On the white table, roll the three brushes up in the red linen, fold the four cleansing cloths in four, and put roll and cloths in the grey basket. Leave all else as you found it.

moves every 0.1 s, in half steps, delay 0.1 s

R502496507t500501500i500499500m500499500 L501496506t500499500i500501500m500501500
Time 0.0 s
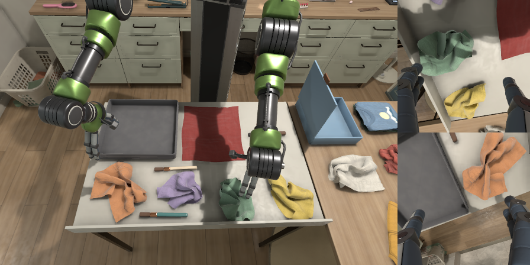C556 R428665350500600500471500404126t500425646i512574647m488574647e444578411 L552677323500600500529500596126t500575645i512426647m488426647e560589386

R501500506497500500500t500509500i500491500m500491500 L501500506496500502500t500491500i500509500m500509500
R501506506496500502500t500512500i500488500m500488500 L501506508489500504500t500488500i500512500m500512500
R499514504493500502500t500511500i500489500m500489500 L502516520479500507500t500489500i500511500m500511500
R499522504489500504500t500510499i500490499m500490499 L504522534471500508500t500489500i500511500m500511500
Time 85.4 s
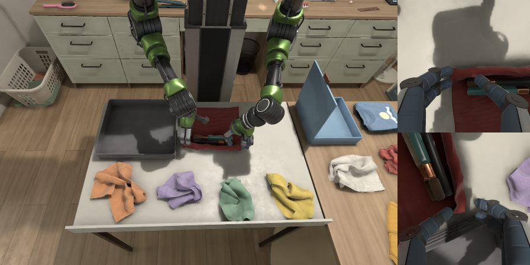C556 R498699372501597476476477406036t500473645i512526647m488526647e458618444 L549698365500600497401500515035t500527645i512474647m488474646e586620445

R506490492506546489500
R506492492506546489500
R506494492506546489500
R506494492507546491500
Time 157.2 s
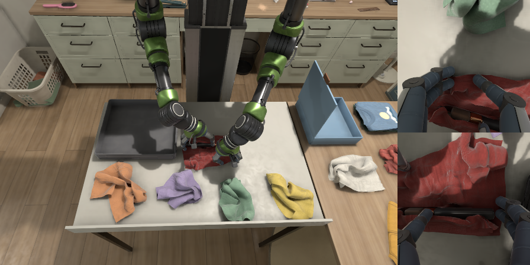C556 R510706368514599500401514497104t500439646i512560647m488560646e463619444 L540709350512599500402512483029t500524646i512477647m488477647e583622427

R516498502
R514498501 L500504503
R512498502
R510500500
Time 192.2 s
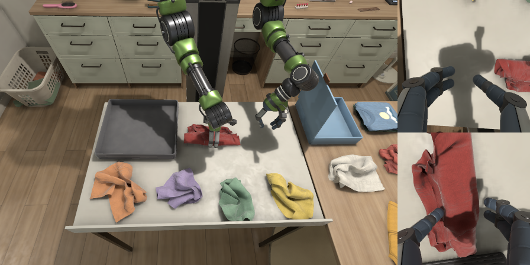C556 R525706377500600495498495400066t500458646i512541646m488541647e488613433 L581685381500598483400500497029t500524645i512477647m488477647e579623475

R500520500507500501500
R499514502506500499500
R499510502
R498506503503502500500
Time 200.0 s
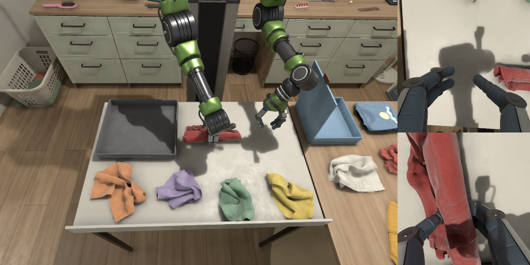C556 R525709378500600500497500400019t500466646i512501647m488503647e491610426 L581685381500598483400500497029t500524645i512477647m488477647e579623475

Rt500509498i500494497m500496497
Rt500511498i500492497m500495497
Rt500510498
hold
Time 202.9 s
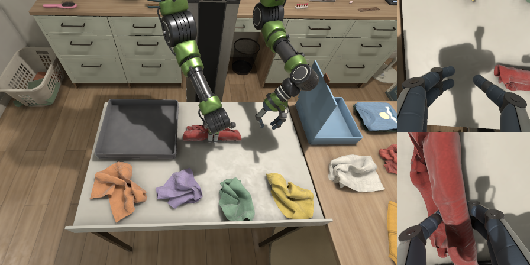C556 R525709378500600500497500400017t500466648i512499646m488501645e490611428 L581685381500598483400500497029t500524645i512477647m488477647e579623475

hold
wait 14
R499494502497498500500
R499490502
R499484502493500499500
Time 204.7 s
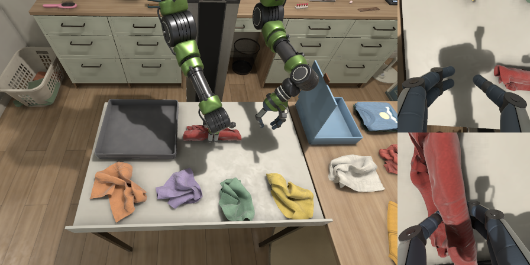C556 R525708378500600500497500400017t500466648i512499646m488501645e490611428 L581685381500598483400500497029t500524645i512477647m488477647e579623475

R500478500491500498500
R500474500490500500500
R500474500490500500500
R500476500490500500500
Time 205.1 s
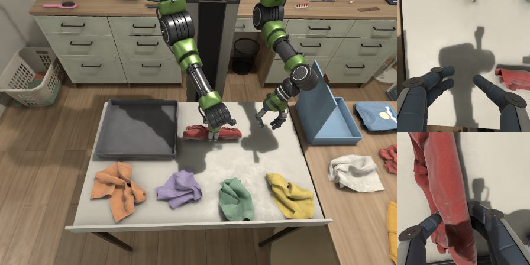C556 R525705378500600494497494400017t500466648i512499646m488501645e487614434 L581685381500598483400500497029t500524645i512477647m488477647e579623475

R499478502490500500500
R499482502
R499486502494500501500
hold
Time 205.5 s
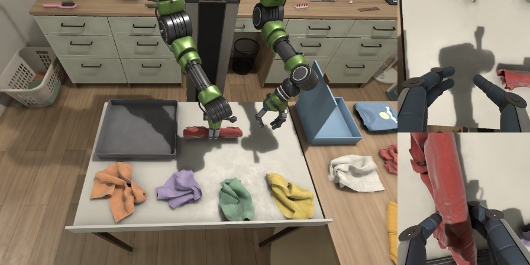C556 R525702378500599490497490401017t500466648i512499646m488501645e486616438 L581685381500598483400500497029t500524645i512477647m488477647e579623475

hold
hold
hold
hold
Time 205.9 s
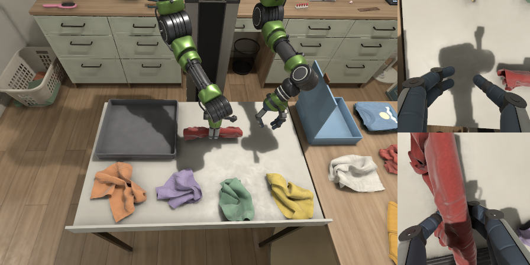C556 R525701378500599489497489401017t500466648i512499646m488501645e486616438 L581685381500598483400500497029t500524645i512477647m488477647e579623475

R500494500493500499500
R503490500486500499500
R504484498477500500500
R507480498470500499500
R507476498466500498500
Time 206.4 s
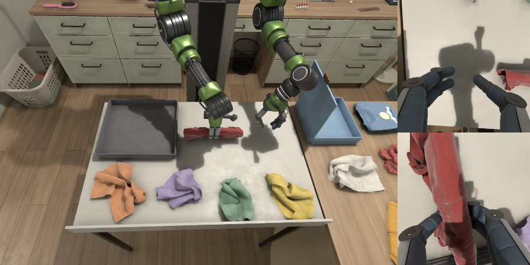C556 R526700377500598481497481402017t500466648i512499646m488501645e484618443 L581685381500598483400500497029t500524645i512477647m488477647e579623475

R507476498464500497500
R508474496464500497500
R507474495463502499500
R508474496463502499500
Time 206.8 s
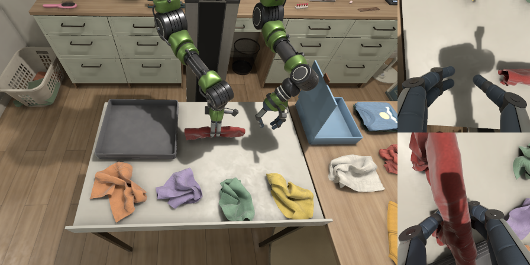C556 R527696376501593462497462407016t500466648i512499646m488501645e480621453 L581685381500598483400500497029t500524645i512477647m488477647e579623475

R508476496463500499500
R507478498466500498500t500508499
R505480497468500498500
R505484497474500500500
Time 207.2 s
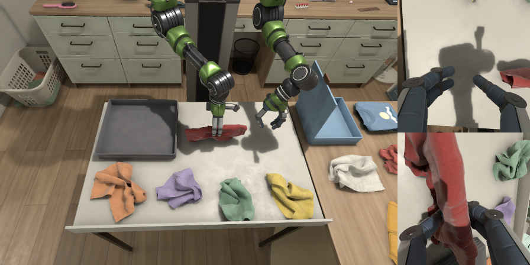C556 R528693374502584446496446416014t500468648i512498645m488500645e477622458 L581685381500598483400500497029t500524645i512477647m488477647e579623475

R504488498480500499500
hold
hold
hold
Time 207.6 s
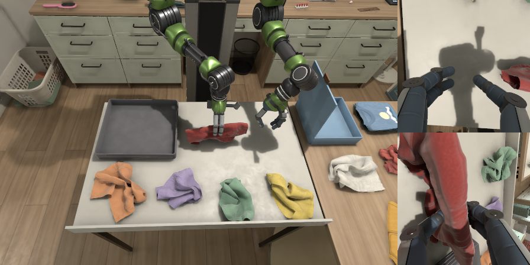C556 R529690373502577436496436423014t500468648i512498646m488500645e474622462 L581685381500598483400500497029t500524645i512477647m488477647e579623475

hold
hold
hold
hold
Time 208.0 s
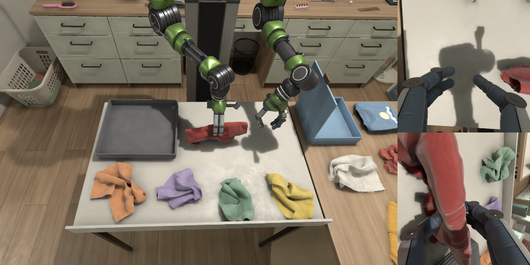C556 R529690373502577436496436423014t500468648i512498646m488500645e474622462 L581685381500598483400500497029t500524645i512477647m488477647e579623475

hold
hold
hold
hold
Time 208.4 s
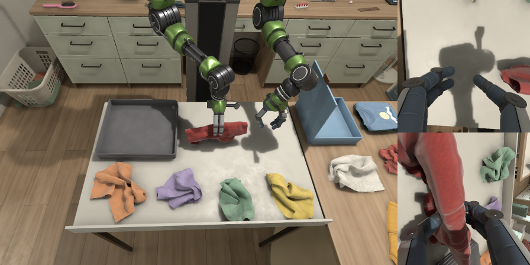C556 R529690373502577436496436423014t500468648i512498646m488500645e474622462 L581685381500598483400500497029t500524645i512477647m488477647e579623475

hold
hold
hold
hold
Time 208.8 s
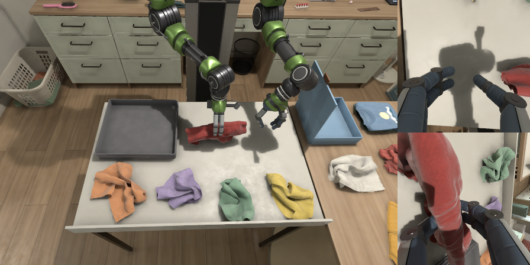C556 R529690373502577436496436423014t500468648i512498646m488500645e474622462 L581685381500598483400500497029t500524645i512477647m488477647e579623475

hold
R498502509
R498506519
R498512529500498500500
R499516537502496501500
R496520543
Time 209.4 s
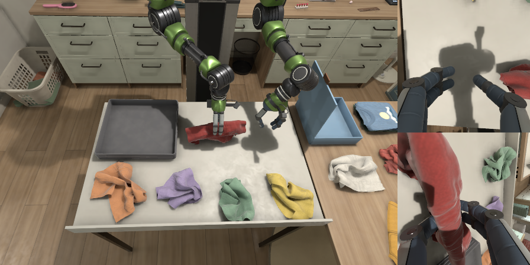C556 R529691375502577436496436423014t500468648i512498646m488500645e473622464 L581685381500598483400500497029t500524645i512477647m488477647e579623475

R498522544503496502500
R498522544503498502500
R498522544506498502500
R498522544510498503500
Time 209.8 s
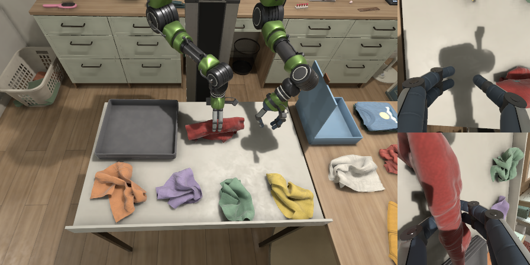C556 R529695382502578437498437422014t500468648i512498646m488500645e471623467 L581685381500598483400500497029t500524645i512477647m488477647e579623475

R498520544513498503500
R498520544518496504500
R496520543519496502500
R498520542522496502500
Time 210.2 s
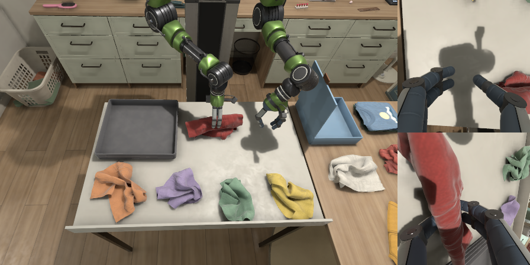C556 R529699389502581442500442419014t500468648i512498646m488500645e470623468 L581685381500598483400500497029t500524645i512477647m488477647e579623475

R498520542523496503500
R499518543526496503500
R499516543526496503500t500508499
R498514544529496502500
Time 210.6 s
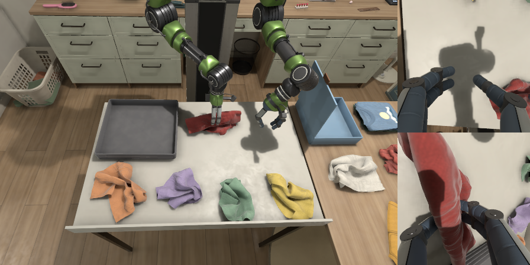C556 R528702396502588453503453412013t500468648i512498646m488500645e470623467 L581685381500598483400500497029t500524645i512477647m488477647e579623475

R498514544529496502500
R498512544529496502500
R498512544529496502500
R497510546530498501500
